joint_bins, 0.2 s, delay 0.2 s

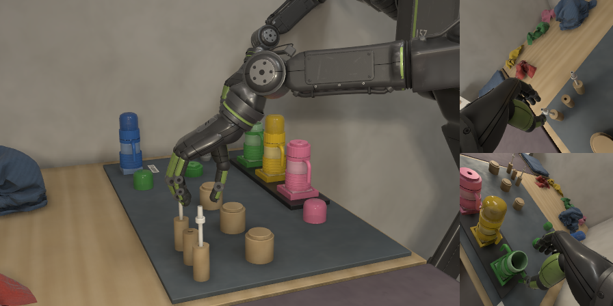R joints 31 103 -64 113 110 -21 -31, 346 -435 157, 0 0 -100, 89 45 0, 64, tips 15 7 125, 21 86 126, 4 86 125, -12 86 121, -28 88 109. L joints 74 26 -84 66 -118 49 -154, 654 118 161, 1 -1 -100, -94 34 -1, 29, tips 15 -24 125, 21 -69 126, 4 -69 126, -13 -69 122, -28 -71 109. Torso joints 460. Base. Camera 903 904 470, -34 -90 -28, -93 36 -1

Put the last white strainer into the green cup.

127 108 133 99 114 127 143 168 128 128 128 128 128 128 128 128 128 128 128 128 128 128 128 128 128 128 129 128 128 128 79 128 128 128 128 128 128 128 128 128 128 128 128 128 128 128 128 128 128 128
